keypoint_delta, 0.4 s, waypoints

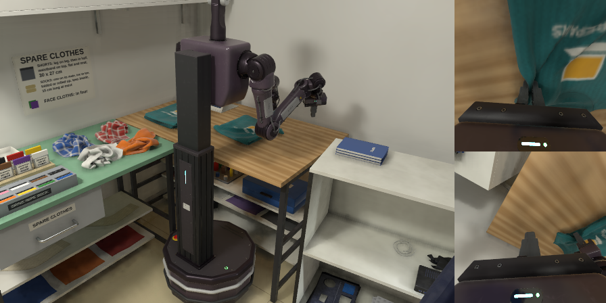R 464 675 1872, 9 94 33, -99 12 -7, 0. L 267 826 2013, 8 99 9, -56 -3 83, 6. Base. Camera 1661, 1 43 90, 100 -2 0

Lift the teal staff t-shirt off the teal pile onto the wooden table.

R500500500505500500496501499 L551504533510498507509498517 B500500500
